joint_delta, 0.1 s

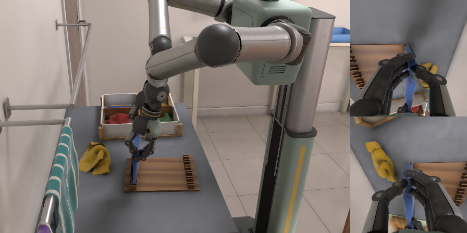R joints 107 1 -122 103 -60 -5 17, 500 18 148, 26 -2 -97, -96 11 -26, 0, tips 0 -10 143, 23 2 145, 0 8 147, -23 1 145. L joints 105 41 -124 116 -57 -13 -26, 518 205 144, 25 -3 -97, 96 -11 25, 0, tips 0 12 143, 23 1 145, 0 -5 147, -23 -1 145. Torso joints 802. Base. Camera 576 1256 800, -15 -89 -44, -99 15 3

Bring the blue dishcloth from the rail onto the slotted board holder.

R486500492500510482496501t500504498i500499500m500493498r500500500 L485499495498511482496500t500496498i500500500m500507497r500500500 B500500500
